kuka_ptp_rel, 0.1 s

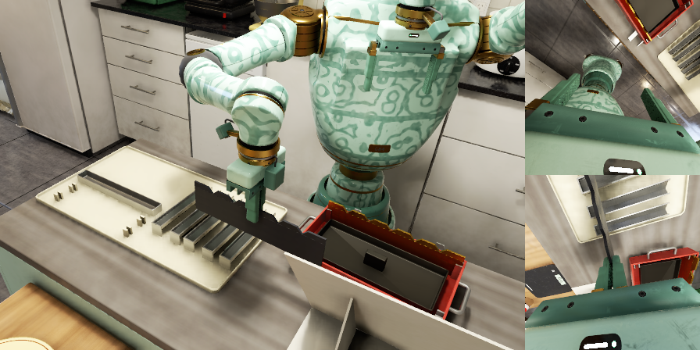R joints 89 49 -70 83 125 -125 18, 563 -337 140, 0 -1 -100, -84 54 0, 4. L joints 134 3 -89 98 -90 106 -119, 344 -59 307, 0 0 -100, 0 -100 0, 110. Torso joints 278. Base. Camera 1143 -341 617, -83 2 -56, -1 100 4

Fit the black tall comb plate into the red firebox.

R: PTP_REL {A1 0.83, A2 -3.44, A3 -0.79, A4 -1.84, A5 -0.19, A6 0.08, A7 1.63}
R: GRIP(0.0)
